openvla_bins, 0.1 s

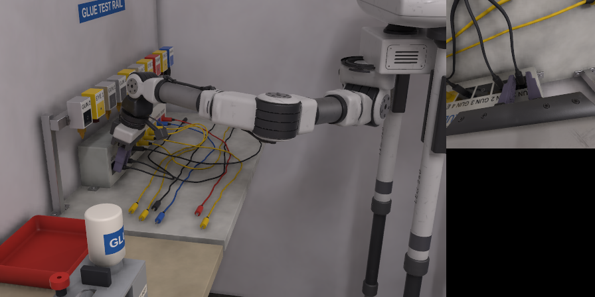R -261 41 1354, -32 85 41, -21 36 -91, 22. Base. Camera 573, -1 -93 -36

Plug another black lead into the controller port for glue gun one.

129 127 128 128 128 128 63 128 128 128
